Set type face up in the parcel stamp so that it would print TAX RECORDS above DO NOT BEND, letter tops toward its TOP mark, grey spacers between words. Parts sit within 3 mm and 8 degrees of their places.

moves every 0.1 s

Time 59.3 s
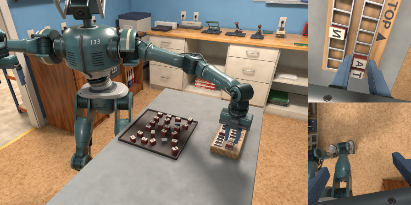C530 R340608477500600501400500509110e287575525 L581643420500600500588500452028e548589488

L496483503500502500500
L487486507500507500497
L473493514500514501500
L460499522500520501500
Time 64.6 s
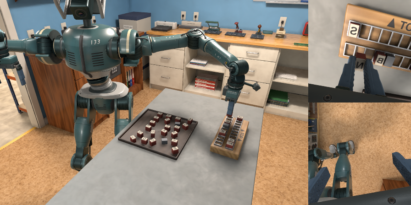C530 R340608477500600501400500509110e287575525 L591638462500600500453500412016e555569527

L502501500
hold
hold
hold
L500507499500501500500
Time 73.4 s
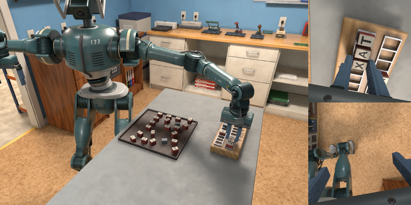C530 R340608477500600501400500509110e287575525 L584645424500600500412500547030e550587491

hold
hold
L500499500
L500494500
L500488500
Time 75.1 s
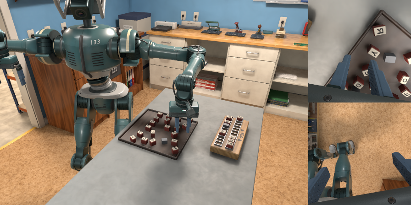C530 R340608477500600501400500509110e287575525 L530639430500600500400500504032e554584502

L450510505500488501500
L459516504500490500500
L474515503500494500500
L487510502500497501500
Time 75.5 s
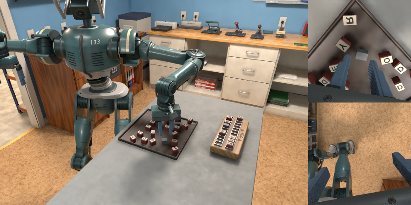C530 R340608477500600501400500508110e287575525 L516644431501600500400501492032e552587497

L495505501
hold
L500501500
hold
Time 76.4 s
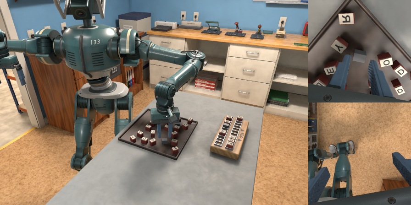C530 R340608477500600501400500509110e287575525 L515648431500600500400500491032e552588497

L500515500500501499500
L500512500
L500508500500500500500
L500504500
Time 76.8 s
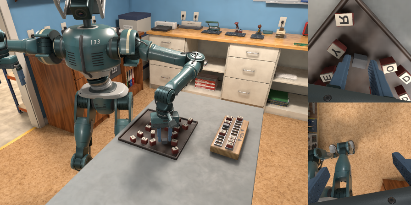C530 R340608477500600501400500509110e287575525 L515653431500600500400500492032e552589496

L500502500500500500484
hold
hold
hold
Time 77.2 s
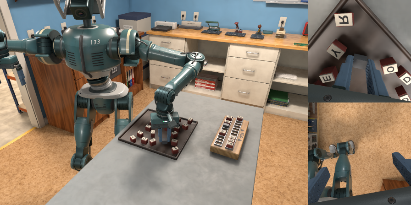C530 R340608477500600501400500509110e287575525 L515653431500600500400500492023e552589496

L500498500
L500492499500500500492
L500484499
L500472500
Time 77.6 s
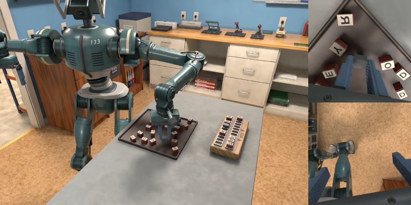C530 R340608477500600501400500509110e287575525 L515648431500600500400500492023e552589496

L501463500
L507468499500501500500
L515480499500504500500
L532491499501507500500
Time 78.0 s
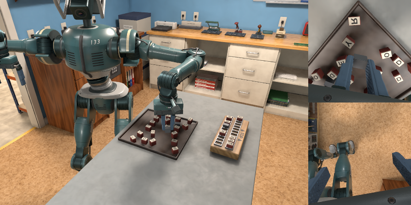C530 R340608477500600501400500509110e287575525 L519636431500600500400500496023e553586498

L548497498500511500500
L561500498500514500500
L567500498500516500500
L569500497500516500500
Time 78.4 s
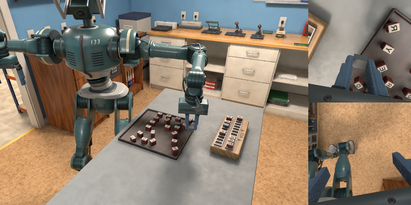C530 R340608477500600501400500509110e287575525 L546636430500600500401500517023e554582504

L571500497500516500500
L570500497500516500500
L567501497500516499500
L558503497500515499500e496504483
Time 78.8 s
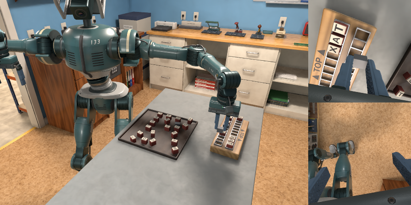C530 R340608477500600501400500509110e287575525 L575636430499600500408499539023e554583502

L547505498500512499500
L531504498500508499500
L515503499
L505501499
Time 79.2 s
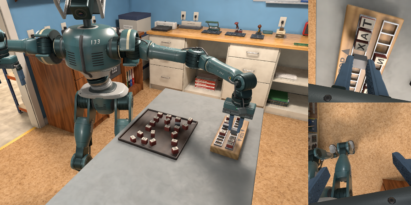C530 R340608477500600501400500509110e287575525 L586638429500600500412500547023e552585496

L501500499
hold
hold
L500507500500501500500
L500514500
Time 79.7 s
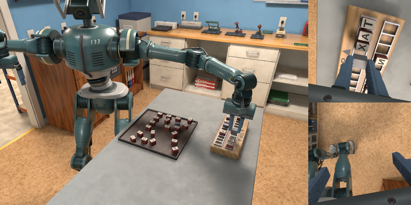C530 R340608477500600501400500509110e287575525 L586639429500600500412500548023e552585496

L500516500
L500514500
L500510500
L500508500
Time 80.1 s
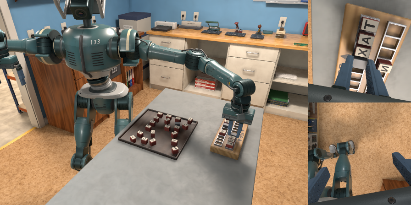C530 R340608477500600501400500509110e287575525 L586644429500600500412500548023e552586496

hold
hold
L500501500500500500510
L500501500500500500509
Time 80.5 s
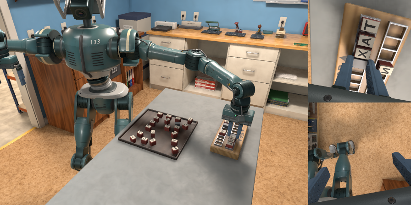C530 R340608477500600501400500509110e287575525 L586646429500600500412500548026e552587495

hold
hold
L500498500
L500493500
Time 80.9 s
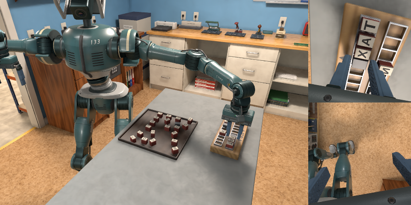C530 R340608477500600501400500509110e287575525 L586645429500600500412500548032e552587495

L500488500
L497484502500502500500
L493484504500507500500
L482489510500517500500
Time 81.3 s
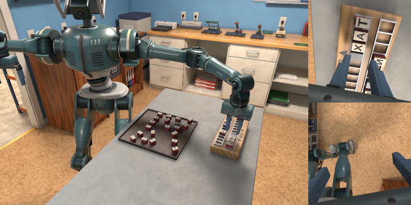C530 R340608477500600501400500509110e287575525 L584639430501600500416501554032e553585498

L469496518500528501500
L457499526500539501500
L449500530500547501500
L445500532501550501500
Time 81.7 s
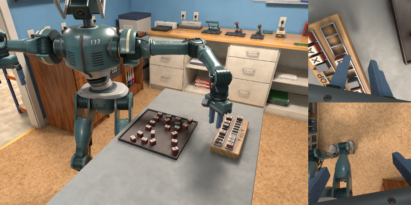C530 R340608477500600501400500509110e287575525 L565639441501600499461501592032e556577513

L442500533501551501500
L443500533501550502500e499484528
L443501534501552502500e498488525
L444502533501551502500e498491520
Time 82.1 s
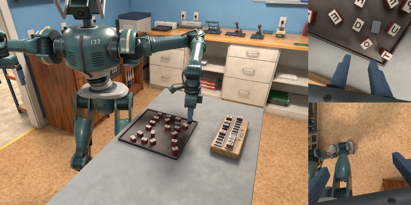C530 R340608477500600501400500509110e287575525 L541639455501600500534500594032e556570526

L445504532501550501500
L453510527500543501500
L462516523501535501500
L476515514501522501500
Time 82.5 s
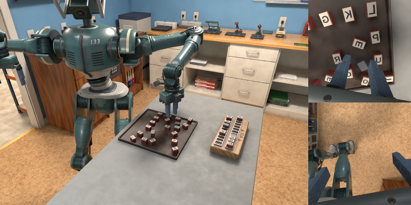C530 R340608477500600501400500508110e287574525 L523643466501600500580499560032e555567530

L486510507500511501500
L495505503500504501500
hold
hold
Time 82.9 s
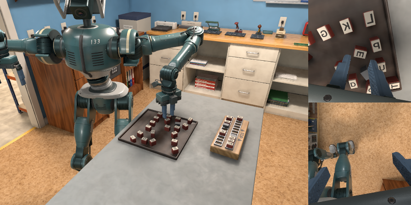C530 R340608477500600501400500509110e287574525 L521645467500600500584500555032e555567529

hold
L500505500
L499510501
L499514501
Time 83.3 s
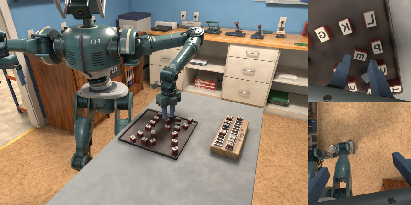C530 R340608477500600501400500509110e287574525 L520648467500600500583500555032e555567528

L500515500
L500512500
L500508500
L500504500
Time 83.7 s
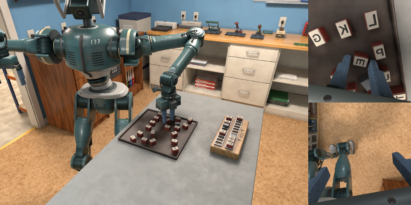C530 R340608477500600501400500509110e287574525 L520653467500600500583500555032e555568526

L500502500500500500484
hold
hold
hold
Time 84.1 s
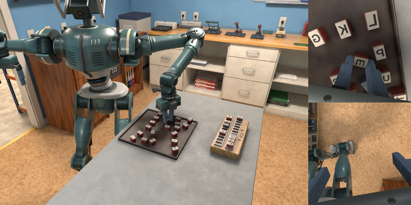C530 R340608477500600501400500509110e287574525 L520653467500600500583500555023e555569526

L500498500
L500492500500500500491
L500484500
L500472500
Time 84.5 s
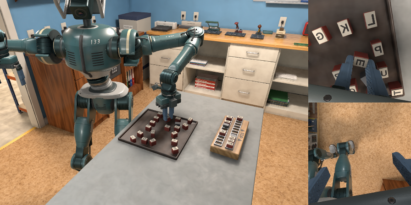C530 R340608477500600501400500509110e287574525 L520648467500600500583500555023e555568528

L501463499500499500500e498498513
L506467498500495500500
L513479495500489500500
L526491489501478500500
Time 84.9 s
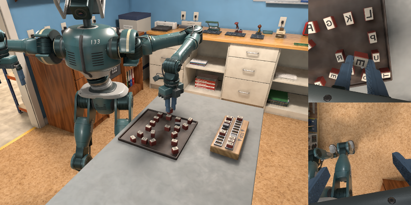C530 R340608477500600501400500509110e287575525 L524636465500600500576500565023e554566532

L539497484501468500500
L549500480500460499500
L556501478499454499500
L558501478499452499500
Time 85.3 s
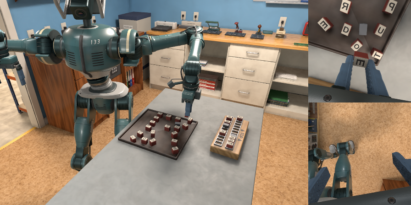C530 R340608477500600501400500509110e287575525 L546636457499600500525500597023e555567531

L559500477500452499500
L558500477500452498500
L558501477500452498500
L558501477500452498500
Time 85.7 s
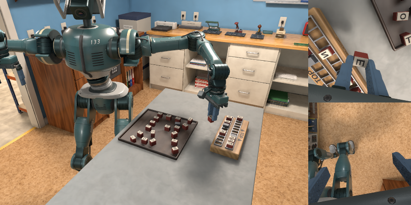C530 R340608477500600501400500509110e287575525 L571636448499600500456499590023e556571522

L557501477500453498500
L549503480499459498500
L540505484499467498500
L526504490500479499500
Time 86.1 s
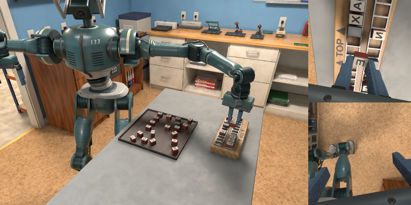C530 R340608477500600501400500509110e287575525 L590637440499600500415499553023e555580508

L513503494500489499500
hold
L501500499
L500500500500500500500
hold
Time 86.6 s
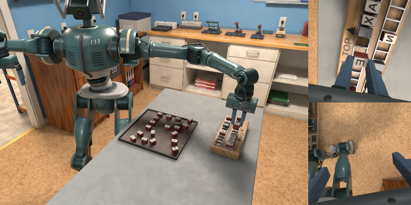C530 R340608477500600501400500509110e287575525 L592638440500600500412500548023e555582505

L500501500
L500507500
L500513499
L500515499
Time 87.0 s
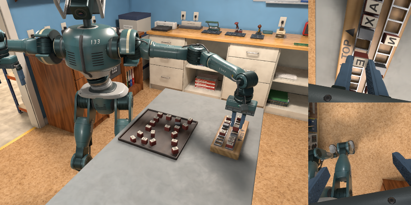C530 R340608477500600501400500509110e287575525 L592642439500600500412500548023e554583504

L500514500
L500510501
L500507500
L500506499
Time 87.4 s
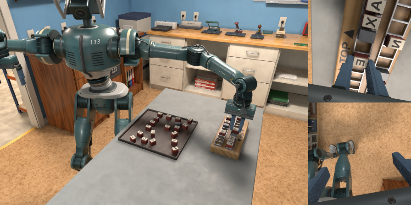C530 R340608477500600501400500508110e287575525 L592645439500600500412500548023e554584504

hold
hold
L500500500
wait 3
L500500500500500500510
L500500500500500500509
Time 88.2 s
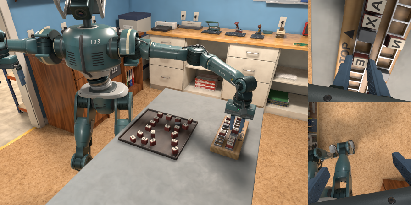C530 R340608477500600501400500509110e287575525 L592645439500600500412500548031e554584504

hold
hold
L500498500
L500493500
L499488499
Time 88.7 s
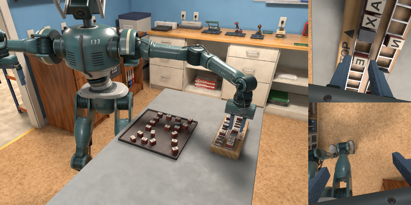C530 R340608477500600501400500509110e287575525 L592644439500600500412500548032e554583504

L496484499500498500500
L489486497500496500500
L477492492500492500500
L464498488500487500500
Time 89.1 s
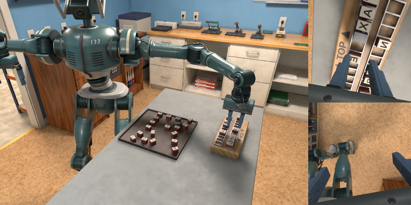C530 R340608477500600501400500509110e287575525 L587639438500600500409500542032e555582505

L453500484500483500500
L446500482500480500500
L443500481500479500500
L442501480500479500500
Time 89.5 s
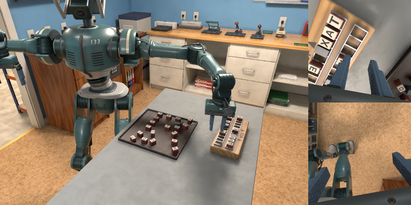C530 R340608477500600501400500509110e287575525 L565639430500600500401500516032e555583504

L442501480500479500500
L442501481500478500500
L444501481500479500500
L447504482500480500500
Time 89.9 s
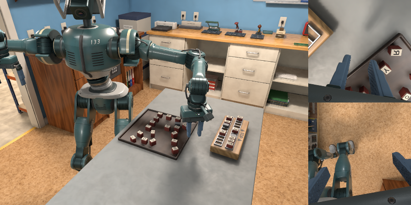C530 R340608477500600501400500509110e287575525 L541639422500600500401500485032e552588496

L454511485500483500500
L466516489500487500500
L479514493500492500500
L490508497499496500500
